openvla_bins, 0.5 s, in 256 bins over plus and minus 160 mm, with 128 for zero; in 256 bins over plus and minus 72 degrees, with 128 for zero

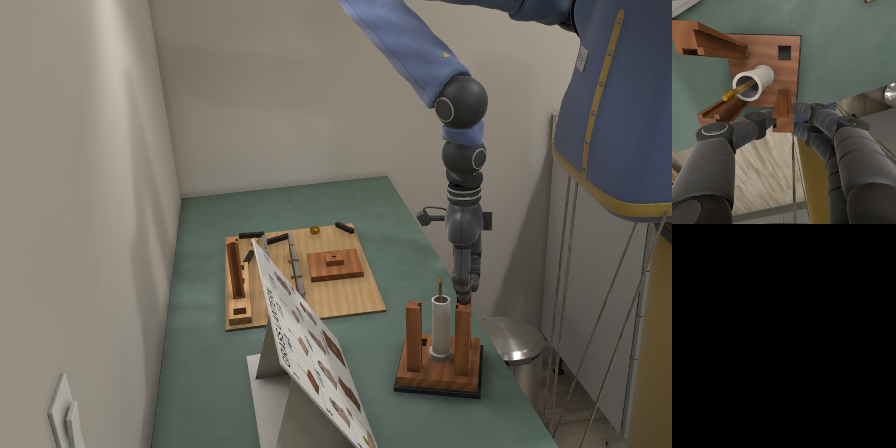R 244 118 1358, 8 91 41, 25 -41 87, 18, tips 0 -21 176, 15 19 177, -15 20 177. Base. Camera 850, -6 -91 -41

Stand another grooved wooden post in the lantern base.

127 127 127 128 128 128 38 128 115 132 128 139 131 128 138 131 128 128 128
